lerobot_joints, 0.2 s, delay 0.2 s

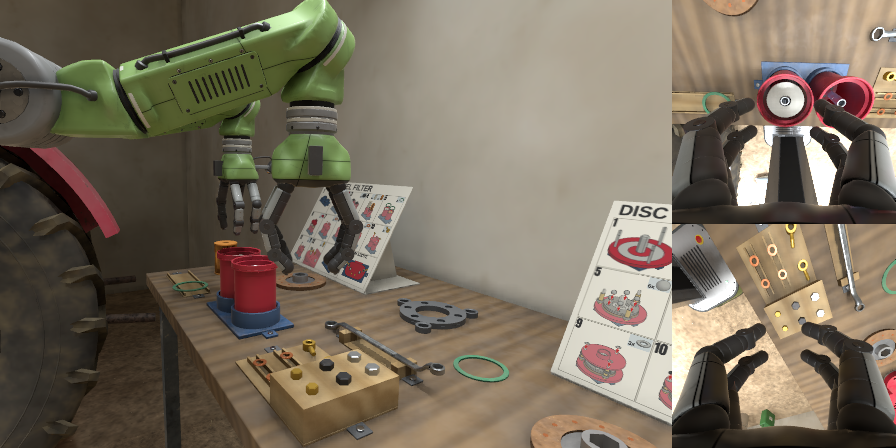R joints 20 -9 63 58 122 146 125, 483 -347 998, 0 0 -100, 91 -41 -1, 39, tips 18 -27 147, 18 27 146, -18 28 146, -18 -28 146. L joints -18 0 68 34 45 -127 153, 536 50 986, 0 0 -100, 0 -100 0, 66, tips 19 41 147, 18 -41 147, -18 -41 147, -18 41 147. Torso joints 823. Base. Camera 245 -764 1109, 55 83 -14, 84 -55 2
{"right_j1.pos": 20.4, "right_j2.pos": -8.8, "right_j3.pos": 62.5, "right_j4.pos": 57.7, "right_j5.pos": 121.9, "right_j6.pos": 145.6, "right_j7.pos": 125.4, "right_grip.pos": 31, "right_thumb_x.pos": 18.1, "right_thumb_y.pos": -27.4, "right_thumb_z.pos": 146.5, "right_index_x.pos": 18.4, "right_index_y.pos": 27.4, "right_index_z.pos": 146.2, "right_middle_x.pos": -18.4, "right_middle_y.pos": 27.9, "right_middle_z.pos": 146.4, "right_ring_x.pos": -18.4, "right_ring_y.pos": -27.8, "right_ring_z.pos": 146.2, "left_j1.pos": -17.9, "left_j2.pos": -0.1, "left_j3.pos": 68.1, "left_j4.pos": 33.8, "left_j5.pos": 44.8, "left_j6.pos": -126.7, "left_j7.pos": 152.6, "left_grip.pos": 52, "left_thumb_x.pos": 18.7, "left_thumb_y.pos": 41.0, "left_thumb_z.pos": 146.6, "left_index_x.pos": 18.4, "left_index_y.pos": -40.6, "left_index_z.pos": 146.7, "left_middle_x.pos": -18.4, "left_middle_y.pos": -40.8, "left_middle_z.pos": 146.7, "left_ring_x.pos": -18.4, "left_ring_y.pos": 40.8, "left_ring_z.pos": 146.6, "t1.pos": 823.1, "forward.pos": 0.0, "left.pos": 0.0, "turn_left.pos": 0.0}

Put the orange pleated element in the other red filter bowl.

{"right_j1.pos": 20.5, "right_j2.pos": -8.7, "right_j3.pos": 62.6, "right_j4.pos": 57.6, "right_j5.pos": 121.9, "right_j6.pos": 145.7, "right_j7.pos": 125.3, "right_grip.pos": 31, "right_thumb_x.pos": 18.0, "right_thumb_y.pos": -27.5, "right_thumb_z.pos": 146.5, "right_index_x.pos": 18.4, "right_index_y.pos": 27.5, "right_index_z.pos": 146.1, "right_middle_x.pos": -18.4, "right_middle_y.pos": 27.6, "right_middle_z.pos": 146.3, "right_ring_x.pos": -18.4, "right_ring_y.pos": -28.3, "right_ring_z.pos": 146.1, "left_j1.pos": -5.7, "left_j2.pos": 0.7, "left_j3.pos": 64.4, "left_j4.pos": 34.7, "left_j5.pos": 43.0, "left_j6.pos": -123.7, "left_j7.pos": 138.7, "left_grip.pos": 53, "left_thumb_x.pos": 18.7, "left_thumb_y.pos": 41.1, "left_thumb_z.pos": 146.7, "left_index_x.pos": 18.4, "left_index_y.pos": -41.3, "left_index_z.pos": 146.7, "left_middle_x.pos": -18.4, "left_middle_y.pos": -41.1, "left_middle_z.pos": 146.8, "left_ring_x.pos": -18.4, "left_ring_y.pos": 41.8, "left_ring_z.pos": 146.6, "t1.pos": 823.1, "forward.pos": 0.1, "left.pos": 0.0, "turn_left.pos": 0.0}
